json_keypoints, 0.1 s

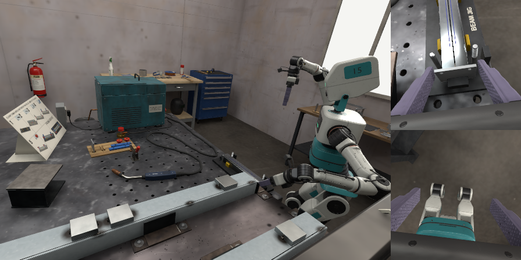R 372 -4 383, 0 0 -100, 0 -100 0, 128. L 361 515 55, 60 -39 -70, -55 -84 0, 80. Base. Camera 324 1550 719, 37 -84 -39, -89 -44 10
{"right": {"points": [372.4, -3.8, 502.6, 372.5, 70.3, 382.6, 372.5, -77.7, 382.5]}, "left": {"points": [288.5, 562.3, 138.1, 333.5, 473.8, 54.3, 388.0, 557.1, 54.8]}, "base": [0.0, 0.0, 0.000]}

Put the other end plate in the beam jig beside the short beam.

{"left": {"points": [288.5, 562.2, 139.2, 333.4, 473.7, 55.4, 388.0, 557.0, 55.9]}, "base": [0.1, 0.0, 0.000]}
